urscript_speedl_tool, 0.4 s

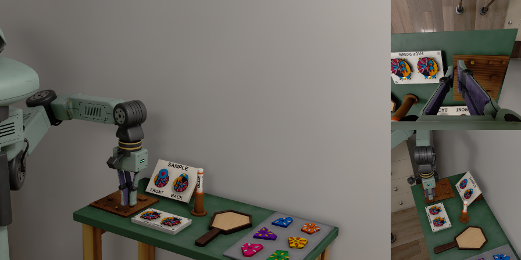R -161 708 1678, 0 100 0, -83 0 56, 6. Camera 757, 1 29 96, 100 -3 0

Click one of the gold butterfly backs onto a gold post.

speedl(in_tool([-0.080, -0.141, -0.002, 0.00, 0.01, -0.08]), a=5)
rq_move(255)
